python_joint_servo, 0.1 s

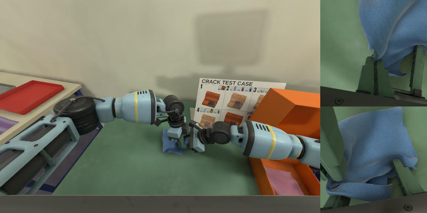R joints 80 53 -92 114 78 -36 -20, 420 -111 17, 16 64 -75, 97 -24 0, 60. L joints 97 4 -94 84 -81 73 -38, 389 -99 73, -27 -24 -93, 89 -43 -15, 3. Torso joints 475. Base. Head 0 44. Camera 147 0 550, 72 0 -70, 0 -100 0
right.servo_j([1.388, 0.923, -1.598, 1.989, 1.356, -0.620, -0.341])
right.gripper.move(0.060)
left.servo_j([1.689, 0.074, -1.645, 1.458, -1.410, 1.280, -0.664])
left.gripper.move(0.003)
torso.move(0.475)
base.move(0.000, 0.000, 0.000)
head.move(0.001, 0.769)

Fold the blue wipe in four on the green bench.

right.servo_j([1.387, 0.921, -1.600, 1.988, 1.349, -0.620, -0.338])
left.servo_j([1.686, 0.063, -1.647, 1.451, -1.414, 1.276, -0.661])
left.gripper.move(0.002)
head.move(0.001, 0.770)
